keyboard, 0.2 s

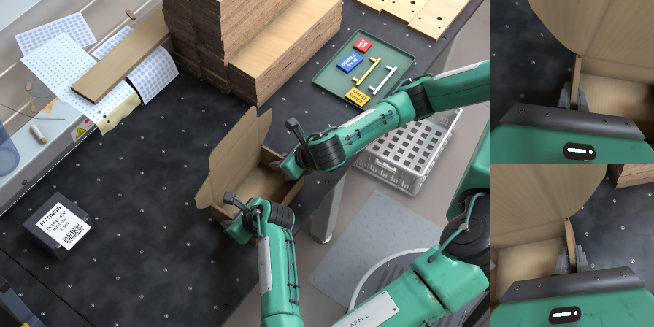R 58 1405 910, -52 77 37, 60 2 80, 15. L -68 1418 745, -52 77 38, 59 0 81, 9. Base. Camera 2308, -2 84 54, 100 2 0

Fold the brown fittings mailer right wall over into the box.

R> x7 L> x9
